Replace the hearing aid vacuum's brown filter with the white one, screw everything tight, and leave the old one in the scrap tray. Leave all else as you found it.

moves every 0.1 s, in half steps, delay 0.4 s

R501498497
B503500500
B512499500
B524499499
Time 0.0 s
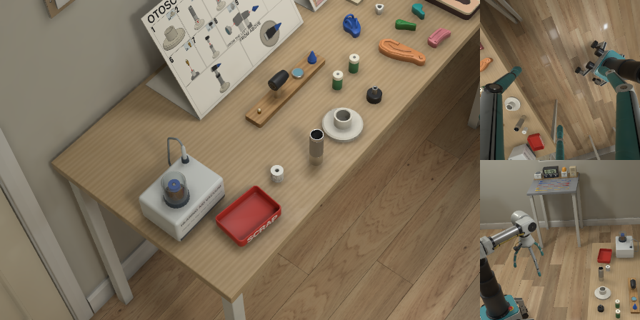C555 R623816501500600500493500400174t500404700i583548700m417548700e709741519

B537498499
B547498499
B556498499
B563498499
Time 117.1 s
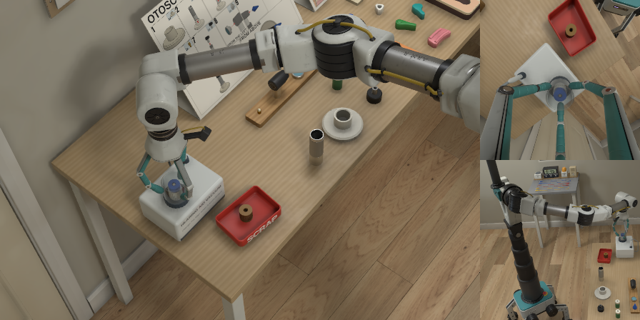C555 R444862486499600500461500408046t500471698i525514699m474517699e532775501

R505496497500526500500
R503496498500518500500
R503496498500500500500i453478479m541466479
Ri452480479m539465479
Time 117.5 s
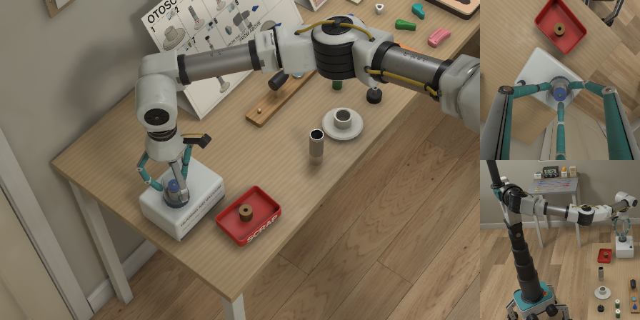C555 R444862486500600500443500418046t500471698i525514699m475517699e531775501

hold
hold
hold
Rt500534488i455479480m540468479
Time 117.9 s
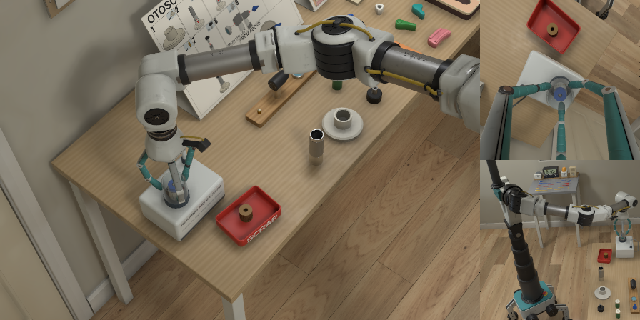C555 R444862486500600500435500424046t500471698i527512699m476518699e531775501

Rt500517496i477490493m519483493
R503496498500500500500t500499500i500500501m500500501
Ri501500500m499500500
R503494498t500499500i501501500m499500500
R503484498502500499500t500499500i501501500m499500500
R502466496t500497500i502501500m498501500
R502440496t500490501i508505500m492503500
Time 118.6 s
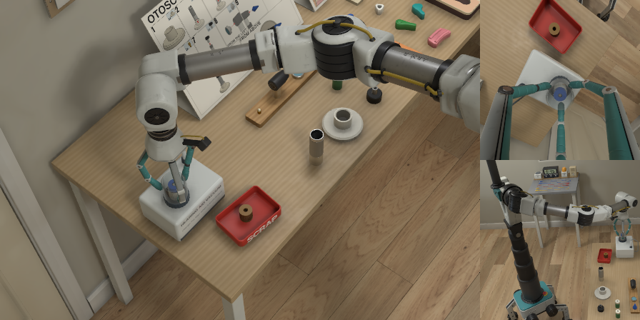C555 R444862486499600500437500422049t500469699i527514700m474518700e532775501

R502418496t500486501i511508500m487505500
R505396497m490504500
R510384493m495502500
R523378485i502501500m499500500
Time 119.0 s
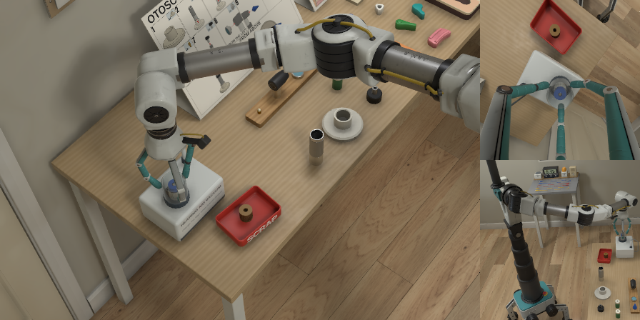C555 R444860486500600500437500422055t500466699i529515700m471520700e531774501

R540386474
R554406465
R560426463
R557446463
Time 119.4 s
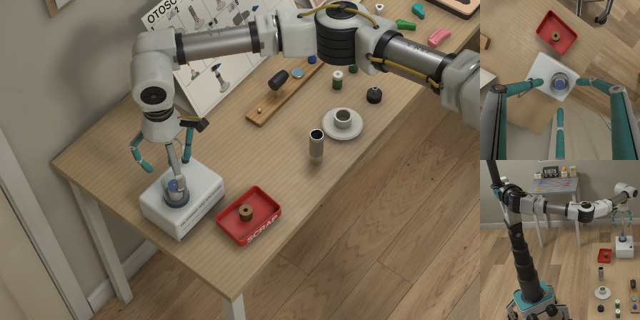C555 R444844485500600501437500422079t500454700i539523700m460524700e532769504

R549460468
R538472475
R527480482
R517488489
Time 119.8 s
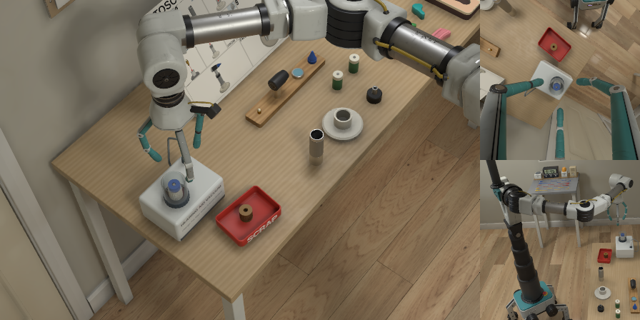C555 R452829481499600501437500422079t500454700i540523700m460524700e536763509

hold
hold
hold
hold
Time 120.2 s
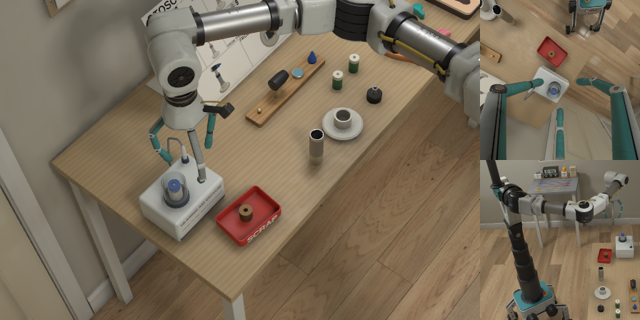C555 R458825477500600501437500422079t500454700i540523700m460524700e539761512

hold
hold
hold
hold
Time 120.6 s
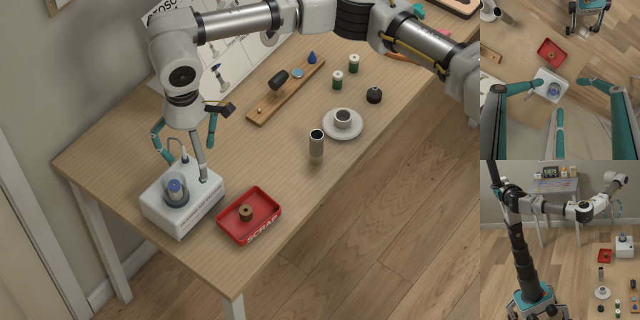C555 R458825477500600501437500422079t500454700i540523700m460524700e539761512

hold
R502496496
hold
hold
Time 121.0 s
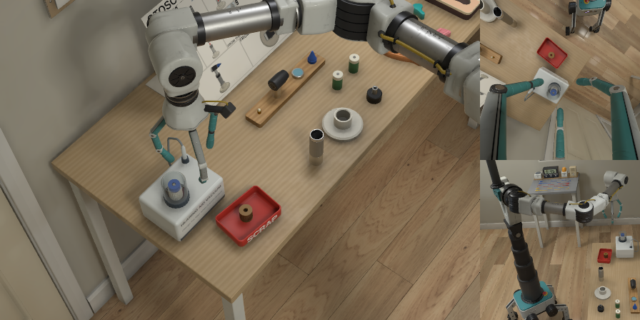C555 R458825477500600500437500422079t500454700i540523700m460524700e539761512

done
